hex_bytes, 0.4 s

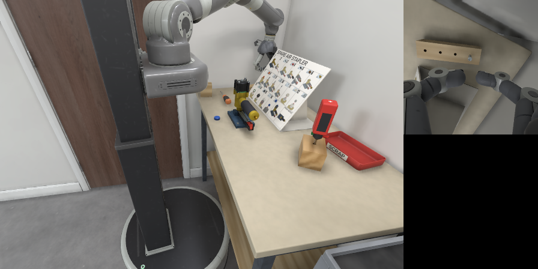R 375 349 1270, -5 100 9, 86 0 52, 14, tips 0 -20 158, 30 125 157, 0 17 160, -30 124 157. Base. Camera 1295, -1 54 84, 100 1 0

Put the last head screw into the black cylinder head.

7FE80287C80980B801E81800800800800800800800800800800800800800800800
